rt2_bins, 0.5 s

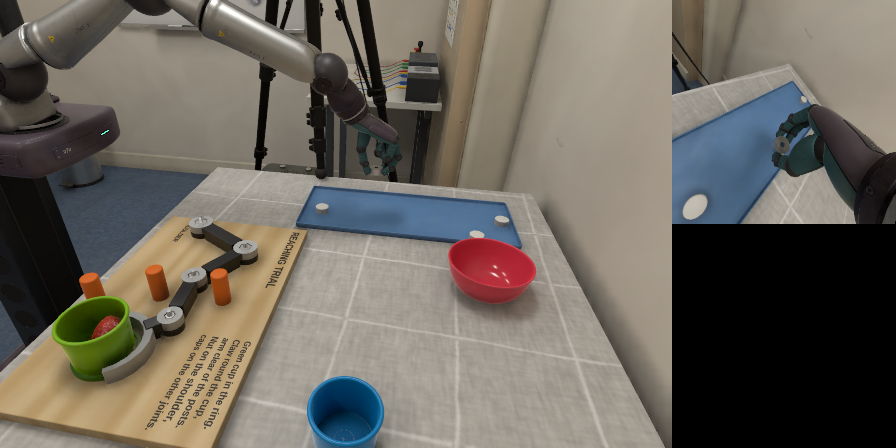R 792 118 133, 0 0 -100, 93 38 0, 22, tips 15 29 124, 24 66 126, 6 65 125, -10 43 56, -22 42 51. Base. Camera 844 -728 498, -14 84 -52, 98 17 1

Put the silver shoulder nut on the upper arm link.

0 86 109 128 128 128 146 237 128 128 128 128 128 128 128 128 128 128 128 128 128 128 128 128 128 128
